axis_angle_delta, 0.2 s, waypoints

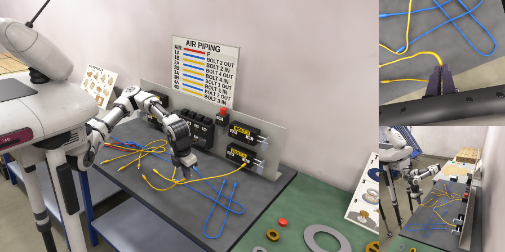R 536 -284 1026, 21 -3 -98, -21 -98 -1, 5. Base. Camera -150 -853 1705, 69 57 -46, 65 -76 4

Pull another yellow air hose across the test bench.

position: 0.0 -2.6 -4.3; rotation: -0.36 0.93 0.07 0.5; gripper: 0.0
base: 0.0 0.0 0.0
